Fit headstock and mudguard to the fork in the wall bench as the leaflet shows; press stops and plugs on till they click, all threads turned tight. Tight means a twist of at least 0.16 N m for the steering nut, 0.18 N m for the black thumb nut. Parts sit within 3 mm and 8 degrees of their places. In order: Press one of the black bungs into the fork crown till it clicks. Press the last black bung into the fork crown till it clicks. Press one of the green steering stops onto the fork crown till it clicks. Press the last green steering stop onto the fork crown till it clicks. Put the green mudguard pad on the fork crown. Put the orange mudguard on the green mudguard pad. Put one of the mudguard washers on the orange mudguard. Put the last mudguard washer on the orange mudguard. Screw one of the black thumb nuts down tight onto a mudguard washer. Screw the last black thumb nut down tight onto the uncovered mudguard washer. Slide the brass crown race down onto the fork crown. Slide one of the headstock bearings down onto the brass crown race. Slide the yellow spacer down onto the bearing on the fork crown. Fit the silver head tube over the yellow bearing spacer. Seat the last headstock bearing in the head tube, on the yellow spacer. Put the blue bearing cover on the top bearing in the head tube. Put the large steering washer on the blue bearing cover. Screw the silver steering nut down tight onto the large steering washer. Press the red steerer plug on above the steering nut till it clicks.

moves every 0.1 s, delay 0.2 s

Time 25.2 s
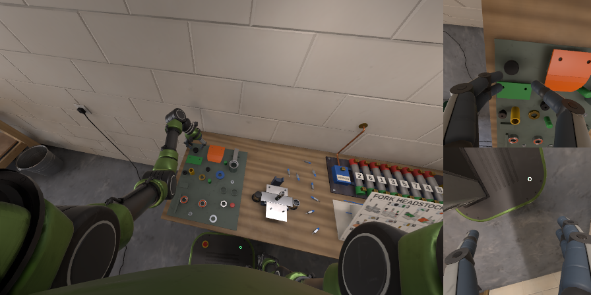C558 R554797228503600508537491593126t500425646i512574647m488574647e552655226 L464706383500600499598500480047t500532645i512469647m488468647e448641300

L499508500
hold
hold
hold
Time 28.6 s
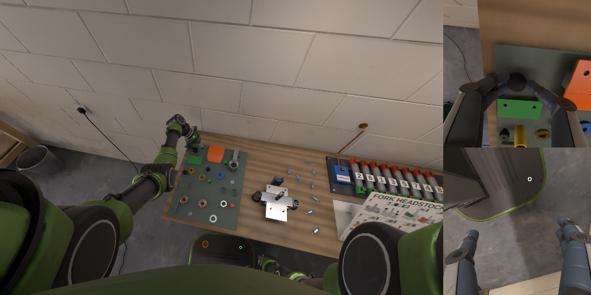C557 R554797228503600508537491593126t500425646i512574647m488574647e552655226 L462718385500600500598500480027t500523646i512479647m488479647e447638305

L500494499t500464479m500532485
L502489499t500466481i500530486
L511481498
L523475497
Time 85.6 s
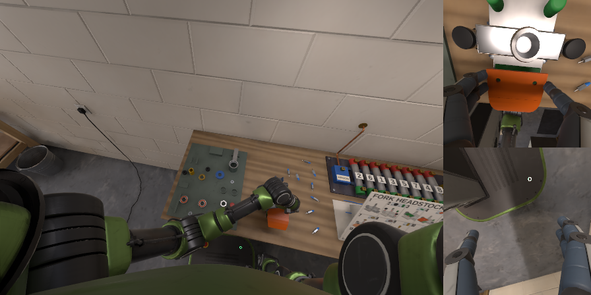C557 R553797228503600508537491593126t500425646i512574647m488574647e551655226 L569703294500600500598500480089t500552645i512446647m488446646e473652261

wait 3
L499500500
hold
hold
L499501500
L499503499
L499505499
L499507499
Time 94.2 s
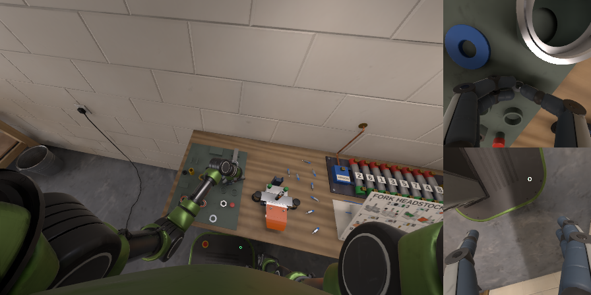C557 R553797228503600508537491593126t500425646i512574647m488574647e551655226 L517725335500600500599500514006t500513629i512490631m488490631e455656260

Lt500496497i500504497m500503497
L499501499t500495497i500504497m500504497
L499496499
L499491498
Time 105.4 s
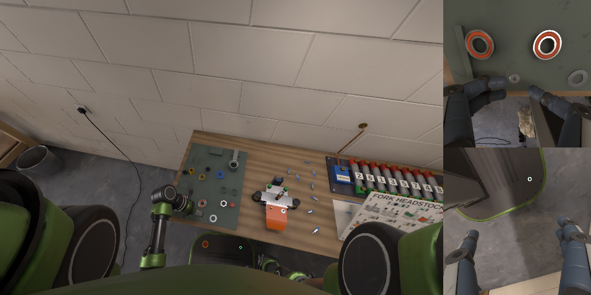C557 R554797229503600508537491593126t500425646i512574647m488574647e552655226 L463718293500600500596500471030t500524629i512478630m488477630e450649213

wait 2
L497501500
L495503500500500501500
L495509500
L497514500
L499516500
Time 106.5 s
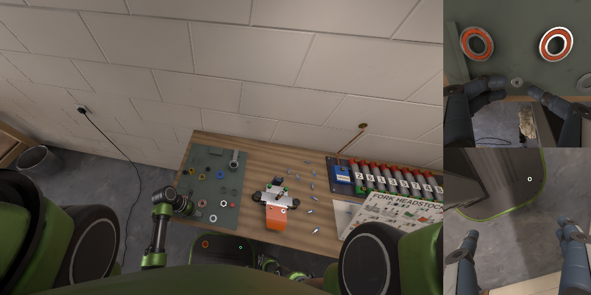C557 R554797229503600508537491593126t500425646i512574647m488574647e552655226 L462723293500600500596500471030t500524629i512478630m488477630e450650214

hold
Lt500500501
hold
Lt500501502
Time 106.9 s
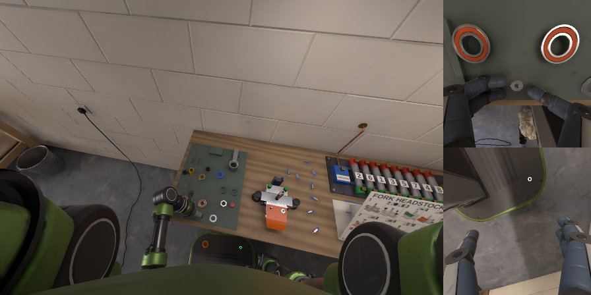C557 R554797229503600508537491593126t500425646i512574647m488574647e551655227 L462725293500600500596500471029t500524628i512478630m488477630e450650214

hold
Lt500497501i500504500m500504500
Lt500496501
Li500504501m500504501
Lt500496501i500504501m500504501
Lt500496500i500505500m500505500
Lt500496501i500505500m500505500
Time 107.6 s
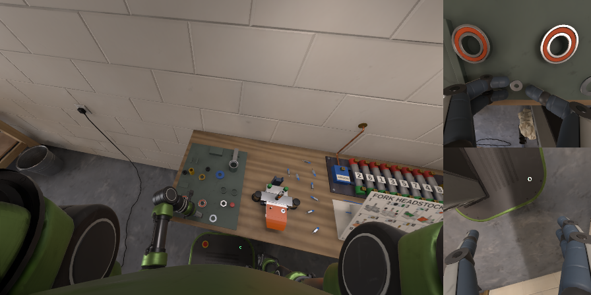C557 R553797229503600508537491593126t500425646i512574647m488574647e551655227 L462725293500600500596500471023t500520629i512481630m488480630e450650214

Lt500496501i500505500m500505500
Lt500496501i500505500m500505500
Lt500496501i500505500m500505500
Lt500496501i500505500m500505500
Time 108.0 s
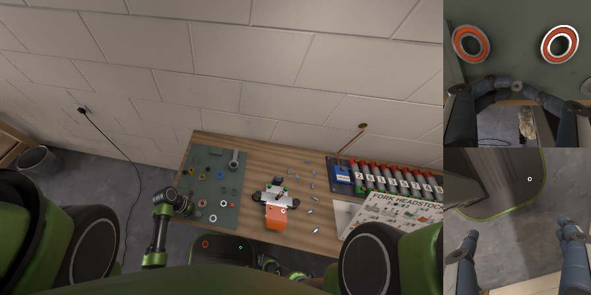C557 R553797229503600508537491593126t500425646i512574647m488574647e551655227 L462725293500600500596500471014t500516629i512486631m488486631e450650214

Lt500496501i500505500m500505500
Lt500500501i500501499m500501499
Lt500498499i500503498m500502498
Lt500496497i500504497m500504497
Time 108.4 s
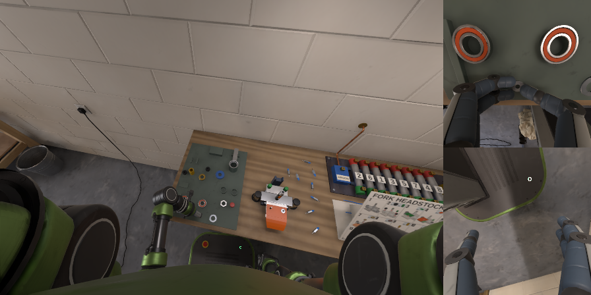C557 R553797229503600508537491593126t500425646i512574647m488574647e551655227 L462725293500600500596500471007t500513629i512489632m488489632e450650214

L499502500t500495497i500505497
L499497500
L500492500
L504487500
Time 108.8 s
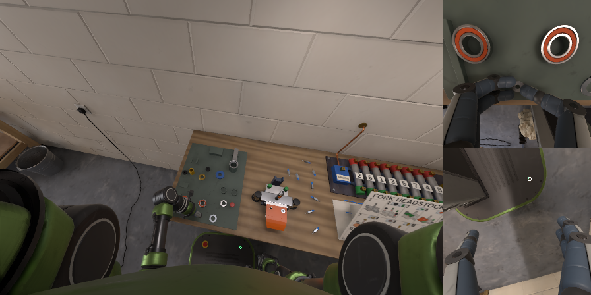C557 R554797229503600508537491593126t500425646i512574647m488574647e551655227 L462725293500600500596500471007t500513629i512490631m488489631e450650214

L509484500
L519483500499500499500
L530481501
L544480501
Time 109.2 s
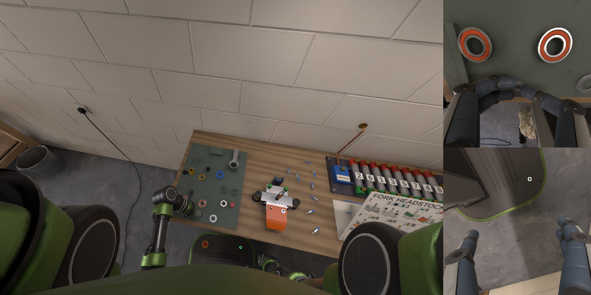C557 R554797229503600508537491593126t500425646i512574647m488574647e552655226 L463722293500600500596501471006t500513629i512490631m488490631e449650213

L555478502500500499500
L563478502
L567479502500500498500
L569480501
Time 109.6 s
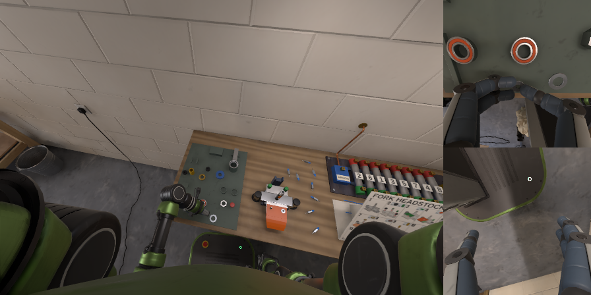C557 R554797229503600508537491593126t500425646i512574647m488574647e552655226 L474716294500600500596500471006t500513629i512490631m488490631e442650215

L570482501499499497500
L570483501
L570484501
L570485502
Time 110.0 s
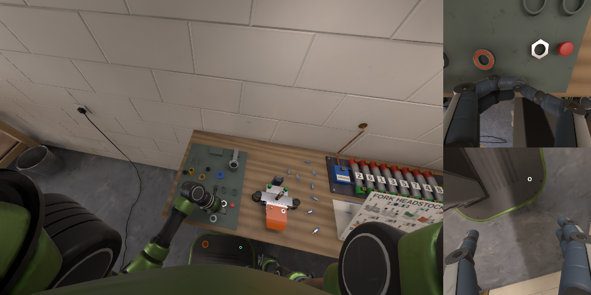C557 R554797229503600508537491593126t500425646i512574647m488574647e552655226 L495710294501600500596499471006t500513629i512490631m488490631e434652225

L571485502500500498500
L571486501500500498500
L571487501499500497500
L571488501
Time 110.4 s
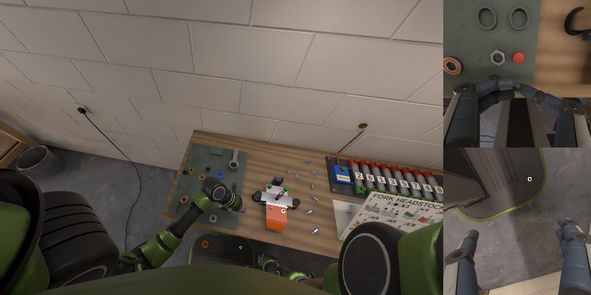C557 R554797229503600508537491593126t500425646i512574647m488574647e552655226 L516705295502600499596498472006t500513629i512490631m488490631e438656239

L570490501
L571492501500499498500
L569494501
L561500501500499498500
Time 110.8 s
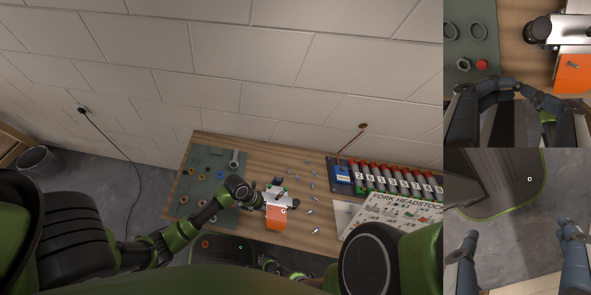C557 R554797228503600508537491593126t500425646i512574647m488574647e551655226 L537702295504600498596496472006t500513629i512490631m488490631e450657250

L549505501
L531510500
L516512500
L505511499
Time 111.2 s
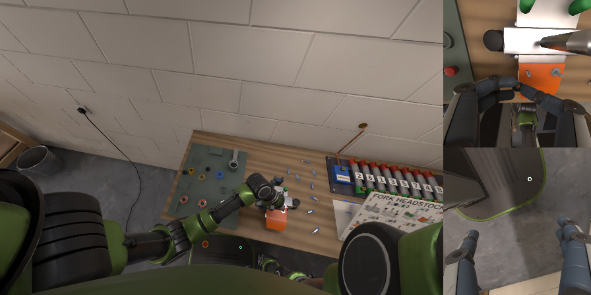C557 R553797228503600508537491593126t500425646i512574647m488574647e551655226 L557701296504600498596495473006t500513629i512490631m488490631e463655258

L501507500
L499504500
L499502500
hold
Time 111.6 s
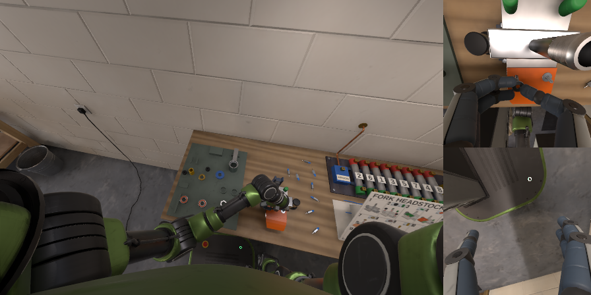C557 R553797228503600508537491593126t500425646i512574647m488574647e551655226 L561705296505600498596495473006t500513629i512490631m488490631e466654259

hold
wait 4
L499499499
hold
hold
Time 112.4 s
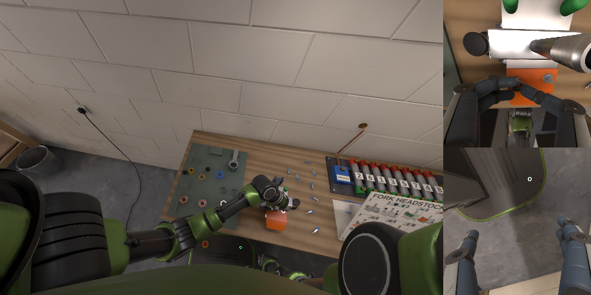C557 R553797228503600508537491593126t500425646i512574647m488574647e551655226 L561705296505600498596494473006t500513629i512490631m488490631e466654259

L499501499
L499504500500500499500
L499506500
L499506500
L499505500
hold
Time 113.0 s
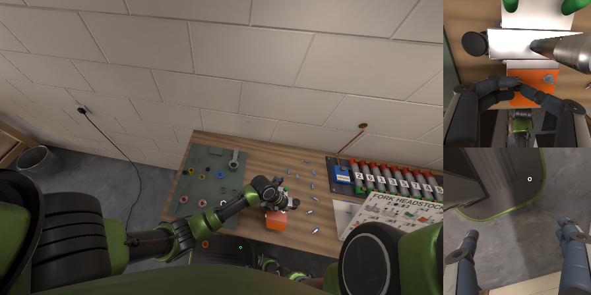C557 R553797228503600508537491593126t500425646i512574647m488574647e551655226 L561707296506600498596494473006t500513629i512490631m488490631e466654259

Lt500494497i500503499
hold
hold
L499506499
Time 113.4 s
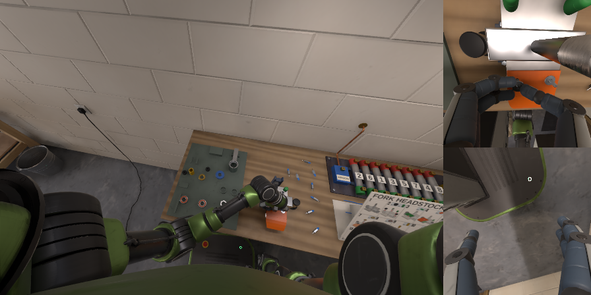C557 R553797228503600508537491593126t500425646i512574647m488574647e551655226 L561708296506600498596494473006t500513629i512490631m488490631e465655259

L499513499
L499515499
L499512499
hold
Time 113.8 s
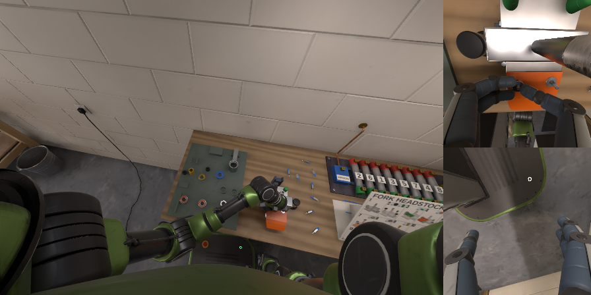C557 R553797228503600508537491593126t500425646i512574647m488574647e551655226 L561710296506600498596494473006t500513629i512490631m488490631e465655259

hold
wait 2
L498499499t500497498i500502499m500502499
Lt500499500i500501500m500501500
L498496499t500502500i500498500m500498500
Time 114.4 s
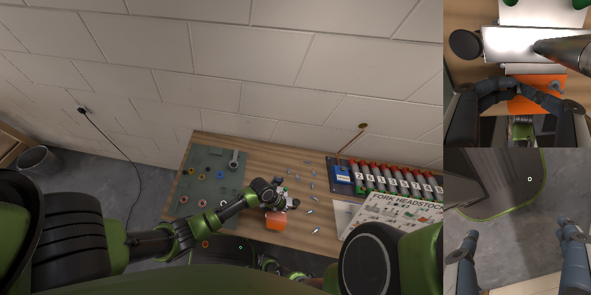C557 R553797228503600508537491593126t500425646i512574647m488574647e551655226 L561712296506600498596494473006t500513629i512490631m488490631e466654259

L499492499t500503500i500497500m500496500
L499478499t500504500i500495500m500495500
L500466500t500508500i500490500m500491500
L500468500t500508500i500489500m500490500
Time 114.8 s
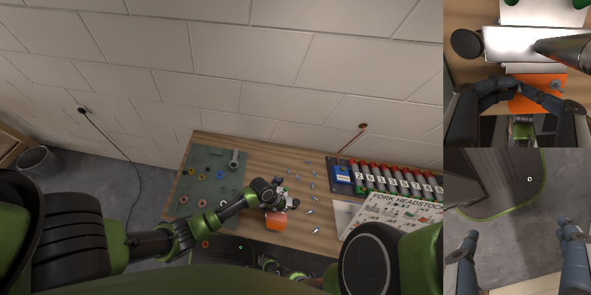C557 R553797228503600508537491593126t500425646i512574647m488574647e551655226 L561711296506600498596494473009t500515629i512489631m488489631e465655259

hold
L499491500
hold
hold
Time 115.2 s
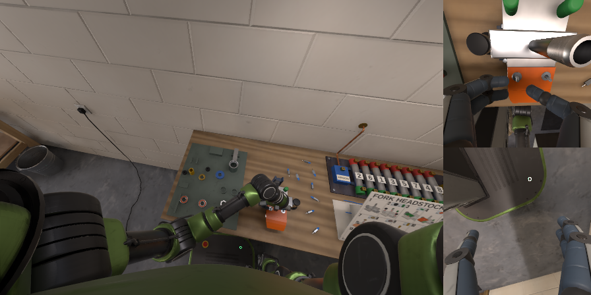C557 R553797228503600508537491593126t500425646i512574647m488574647e551655226 L561703296506600498596493473027t500523629i512479631m488479631e466655259

hold
Lt500501501
Lt500507507i500494506m500494506
Lt500523515i500479514m500478514
Lt500540516i500461516m500460516
Lt500541510i500456510m500456510
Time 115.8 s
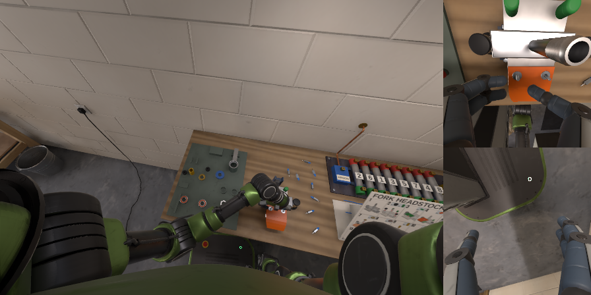C557 R553797228503600508537491593126t500425646i512574647m488574647e551655226 L561702296506600498596494473030t500524630i512477631m488477631e466654259

Lt500528503
Lt500516499m500484499
Li500495499m500495499
hold
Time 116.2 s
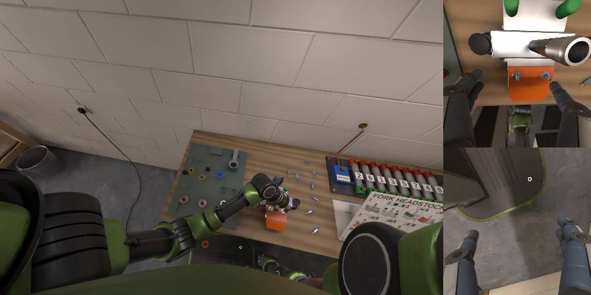C557 R553797228503600508537491593126t500425646i512574647m488574647e551655226 L561702296506600498596494473113t500565647i512435648m488435648e466654259

L498499500t500496500i500504500m500504500
L491497505t500488500i500512500m500512500
L482495512
L468494523500499501500t500490499i500510499m500510499
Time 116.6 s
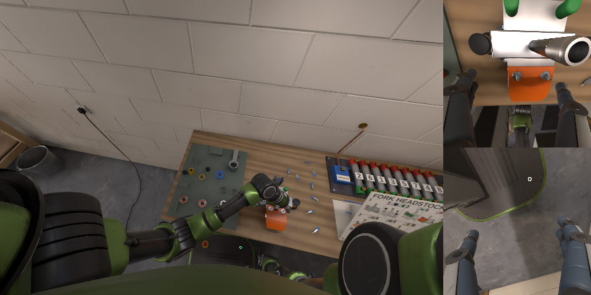C557 R553797228503600508537491593126t500425646i512574647m488574647e551655226 L561702296506600498596494473126t500575646i512426647m488426647e466654259

L456495531t500490499i500510499m500510499
L447497537t500489500i500511500m500511500
L443499540500499501500t500489500i500511500m500512500
L442500541500499502500t500488500i500512500m500512500
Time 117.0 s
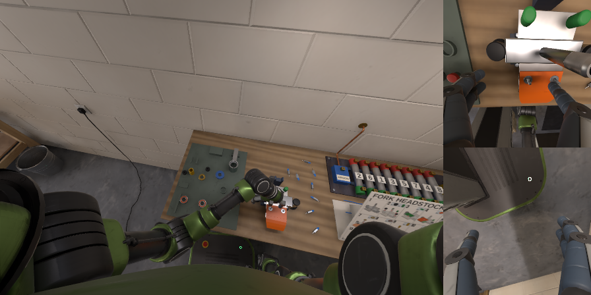C557 R553797229503600508537491593126t500425646i512574647m488574647e551655226 L553701302506600498596494474102t500560646i512441647m488441647e462655259

L442500541t500489500i500511500m500512500
L442501541501498502500t500489500i500512500m500512500
L442502541501498502500t500488500i500512500m500512500
L442503541t500488500i500512500m500512500
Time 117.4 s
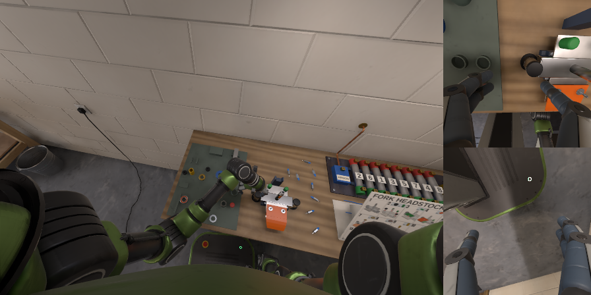C557 R553797228503600508537491593126t500425646i512574647m488574647e551655226 L536700314505600498597495475075t500547646i512455647m488455647e457656258

L442503541501499502500t500488500i500512500m500512500
L442504541500499502500t500498500i500502500m500502500
L442505541500498502500t500494499i500505499m500505499
L442506540t500499500i500501500m500501500
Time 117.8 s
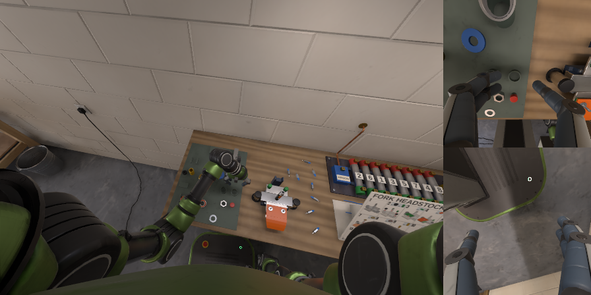C557 R553797228503600508537491593126t500425646i512574647m488574647e551655226 L521701325504600499597496476051t500535646i512466647m488467647e454656259

L442508540501498502500t500494499i500504499m500504499
L443509540501499502500t500497500i500503500m500502500
L445512539501499502500i500502500
L452515534501499502500t500495499i500504500m500504500
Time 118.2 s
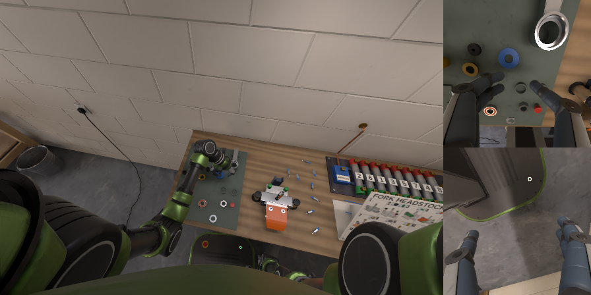C557 R553797228503600508537491593126t500425646i512574647m488574647e551655226 L501703340502600499598497478041t500529645i512471646m488472646e453655263

L461517527t500499500i500501500m500501500
L475517517t500501500
L486516508
L495512502
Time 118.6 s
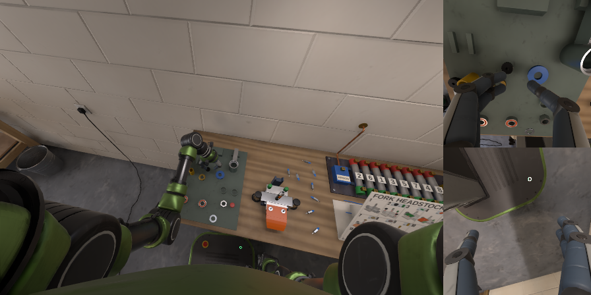C557 R554797228503600508537491593126t500425646i512574647m488574647e552655226 L486707351501600499598499479033t500525645i512475646m488475646e452654270

L498508500
hold
hold
hold
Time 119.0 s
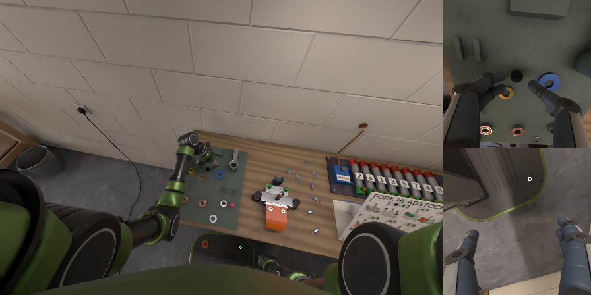C557 R554797228503600508537491593126t500425646i512574647m488574647e552655226 L482712353500600500598499479036t500527645i512474646m488474646e452654271

hold
L500506499500499501500
L499512499
L499518499
L499519499
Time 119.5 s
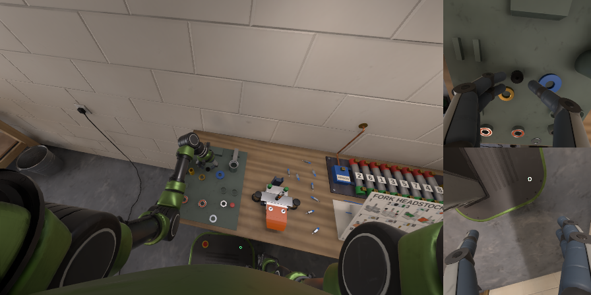C557 R554797228503600508537491593126t500425646i512574647m488574647e551655226 L482713353500600500598500479036t500527645i512474646m488474646e452654272

L500516499
L500511499
hold
hold
